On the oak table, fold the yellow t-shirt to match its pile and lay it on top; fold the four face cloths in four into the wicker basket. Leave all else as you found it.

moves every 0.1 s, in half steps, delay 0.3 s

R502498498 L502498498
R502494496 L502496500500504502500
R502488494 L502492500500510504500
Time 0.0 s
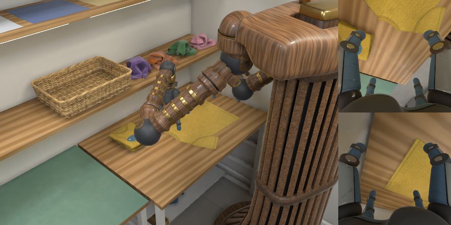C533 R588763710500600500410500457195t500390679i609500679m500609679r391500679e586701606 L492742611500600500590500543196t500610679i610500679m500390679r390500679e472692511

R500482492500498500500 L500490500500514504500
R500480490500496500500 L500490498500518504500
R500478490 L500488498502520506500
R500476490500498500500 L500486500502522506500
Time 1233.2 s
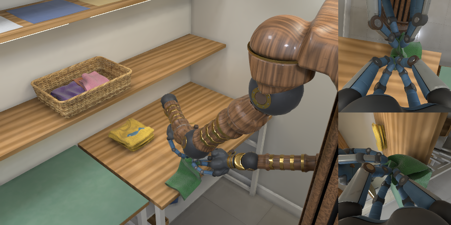C533 R524768548420541544482553417015t500476676i509497683m492511679r488496678e671702481 L513765562528592474512469406004t500512679i511496678m500489680r485501680e519684481

hold
hold
R492498490512492494500 L492498488504514496500
R484498482524484486500 L484496480508526492500
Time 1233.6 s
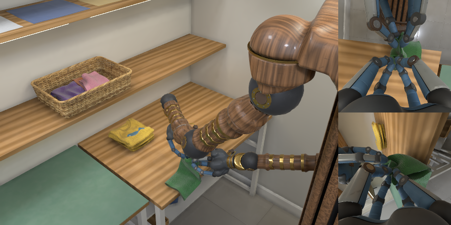C533 R524768548420541544483554418015t500476676i509497683m492511679r488496678e671702481 L513765562528592473510469405004t500512679i511496678m500489680r485501680e518684480

R480498478526482482500 L480498476510530490500
R482500478526484484500 L480500476510532490500
R482502478526484484500 L482502478510532492500
R482504478526482484500 L482502478510532492500
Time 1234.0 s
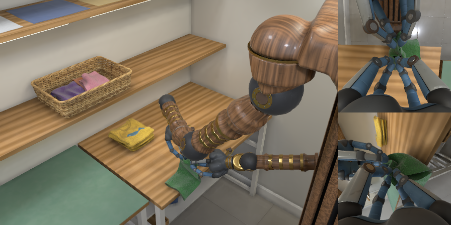C533 R521768545420542542493564423015t500476676i509497683m492511679r488496678e671703484 L510765559529592473497473404004t500512679i511496678m500489680r485501680e517684479

R484504478526482484500 L482504478510532490500
R486506480524482486500 L482506480508530490500
R486508480524482486500r521504487 L484508480508530492500
R484508480524484486500 L484508482508528492500
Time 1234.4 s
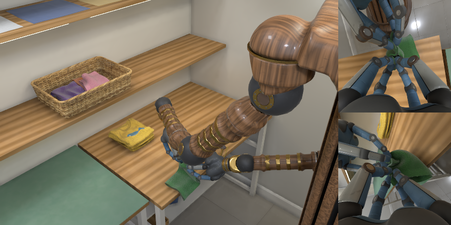C533 R517769541419543540511578438014t500477676i509497683m491511679r488496678e670704489 L506766554529592473472481406004t500512679i511496678m500489680r485501680e515686474

R488510482524484486500t500511495i464503478m509474482r525504484 L486508482508528492500
R490510484524484486500t500513493i459502473m509470478r530505480 L486510482510528492500
R490512484522484488500t500516491i454502468m509466474r533505476 L486512484510528492500
R492514482522484488500t500519489i450502463m509462470r537505472 L486512486508528492500
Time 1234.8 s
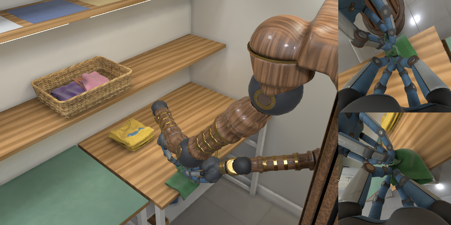C533 R513771537419545538527586456014t500477676i509498683m491510679r488495678e668705494 L502768550529592472451490414004t500512679i511496678m500489680r485502680e513686472

R494514482520484488500t500521486i447502458m509459465r541505467 L486512488508526494500
R494514484520484488500t500522485i445502455m510458463r542505465 L488512492508526494500
R496514484520484488500 L488514492508524494500
R498514484520484488500m510458464 L486514492510524494500
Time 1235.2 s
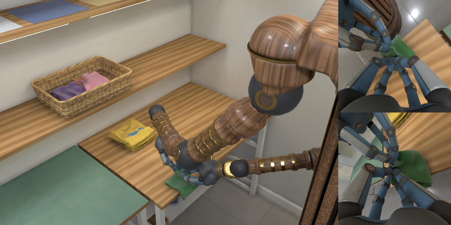C533 R510774534419546537539589475011t500478675i508498683m490509678r488495678e665706498 L499771547530591472433499426003t500512679i511496678m500489680r485502680e511687469

R500514484518486490500 L488514494510524494500
R500514484518486490500 L488512496508522494500
R502514484516486490500 L488512498508520496500
R504514484514486492500 L488512500508520496500
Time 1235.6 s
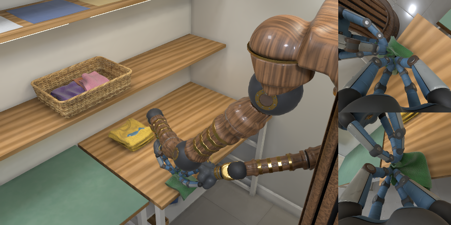C533 R508777532419548535549587494010t500479675i508498683m490509678r488495678e663707501 L497775544530591472421507439003t500512679i511495678m499489680r485502679e510687468

R508508488508490496500
R510502490502496498500 L494498504504506502500
R510500488
hold
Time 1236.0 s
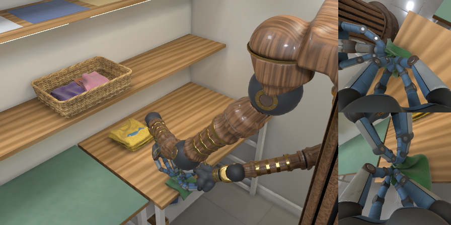C533 R506780531419549533554584509010t500479675i508498683m490508678r488494678e660708503 L496778543531591471414514451003t500512679i511495678m499489680r485503679e509686469

hold
R506500492 L492498508
R504500494 L490502508
R500502496 L490504508
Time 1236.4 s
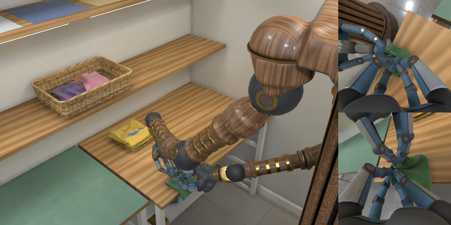C533 R506780531419549534554583509010t500479675i508498683m490508678r488494678e660708503 L496778542530591471413514452003t500512679i511495678m499489680r485503679e509686468

R498502498 L490508508
R498502498 L488510508
R496504498 L490510506
R496504500 L490510506
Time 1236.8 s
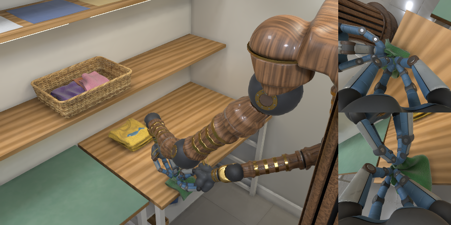C533 R505781532419549533555583509010t500479675i508498683m490509678r488495678e659708503 L495779543530591471413514452003t500512679i511495678m499489680r485503679e509685469

R496506500 L490512506
R496506500 L492512506502500502500
R498504500 L494510506
R500504500 L494508506
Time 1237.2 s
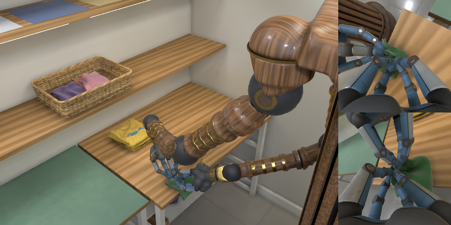C533 R503782533420549533555583509010t500479675i508498683m490509678r488495678e657708504 L493782544530591471413514452003t500512679i511495678m499489680r485503679e508684472

R500504498 L496506506
L498504504
hold
hold
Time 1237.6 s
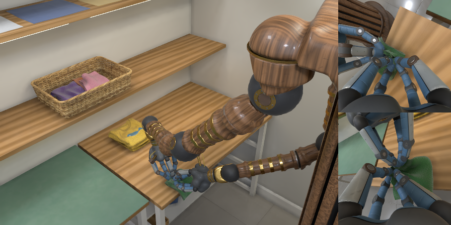C533 R501784534420549533555583509010t500479675i508498683m490509678r488495678e654709505 L491785544530591471413514452003t500512679i511495678m499489680r485503679e508682475

L498498504t500470478i460504466m501544462r543497464
Lt500480485i472504477m501532474r532497475
L496498506t500500495i497504493m501505491r507497491
L496498506t500515500i516504500m501484499r489497499
L496496506t500517501i519504502m501481500r486497500
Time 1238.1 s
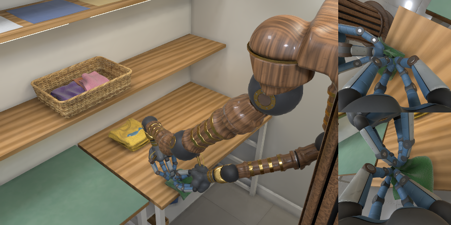C533 R501784534420549533555583509010t500479675i508499683m490509678r488495678e654709505 L491785545530591471413513452003t500512679i511495678m499489680r485503679e508681476

Rt500520488i448502460m510461468r540505469 Lt500517503i519505504m500480502r485498503
Rt500514492i456502469m510468476r533505477 L500496502t500507501i510502503m500490502r492500502
Rt500509495i464502478m510475483r526505484 Lt500501500i503501501m500498501r498500501
Rt500506497i469502482m510479487r522505487 L500496502t500498499i499500499r502500499
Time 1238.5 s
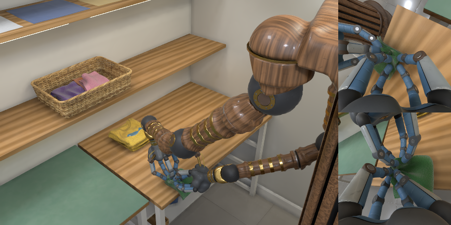C533 R501784533419549533555583509010t500479675i508498683m490509678r488495678e654709505 L490785546530591472413513452032t500527678i524499677m500475678r475500678e508680477

R502500500 L498496500t500493497i491500496m500509496r509500496
L498496500t500489495i484500492m500515492r516500492
L500496500t500488495i483500492m500516492r517500492
L500496502i489500495r511500495
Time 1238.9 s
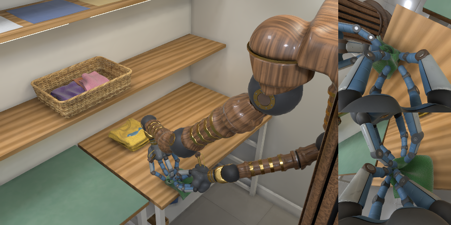C533 R502784533419549533554583509012t500478676i509499683m489509678r488495678e654708505 L490784547530591472413513452040t500530678i529500678m500470679r471500678e507680478

L498496502t500498499i497500499m500503499r503500499
L498492502t500502502i501500502m500498502r499500502
L498488502t500504503i503500503m500495503r496499503
L496486500t500504503i505500503m500494504r495499503
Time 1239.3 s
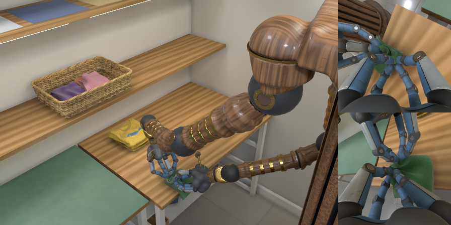C533 R502784533419549533554583509012t500478676i509499683m489509678r488495678e654708505 L489784547530591472413513452014t500518673i516500672m500484672r485501672e507679478

L496482500i504500503m500495503r495500503
L494480500t500502501i504500502m500496502r496500502
L494480502t500502501i503500502m500497502r497500502
L494482502i503500501r497500501
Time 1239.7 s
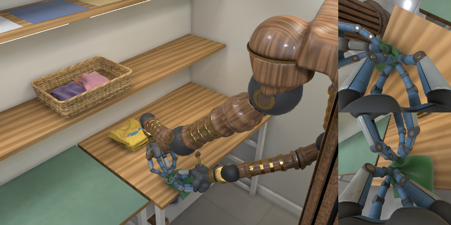C533 R502784533419549533554583509012t500478676i509499683m489509678r488495678e654708505 L488782548529591472413513452023t500522677i519500675m500479675r481500675e506678479

L496482502t500505502i507500502m500494502r493500502
L496484500r493500502
L496488500
L500492500
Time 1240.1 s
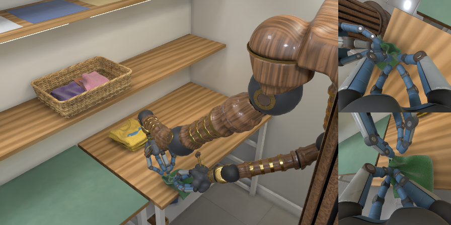C533 R502784533419549533554583509012t500478676i509499683m489509678r488495678e654708505 L486778548529591472413513452029t500524678i523500677m500476678r477500677e505678478

Lt500501500
L502498498
hold
R502498500502500500500
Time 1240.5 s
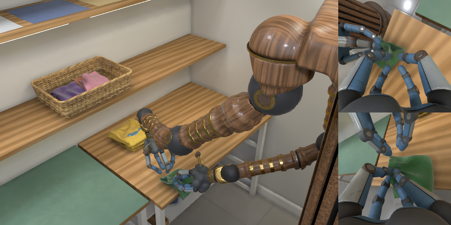C533 R502784533419549533554583509012t500478676i509499683m489509678r488495678e654708505 L485776549530591472413513452038t500528679i529500679m500471679r471500679e505677478

R504498498504498498500
R506500494506494498500
R508500494508492496500
R510500494510492496500
R510500492512492494500
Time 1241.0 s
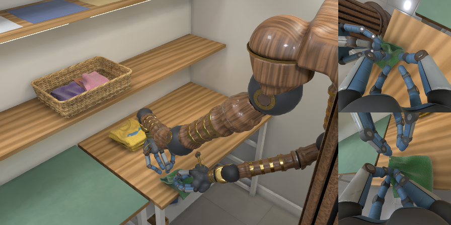C533 R502784533419549533555583511012t500478676i509499683m489509678r488495678e655708505 L485776549530591472413513452038t500529679i529500679m500471679r471500679e505677478

R510502490512492494500
R510502490514492494500
R512502490514490494500
R512502490514490494500
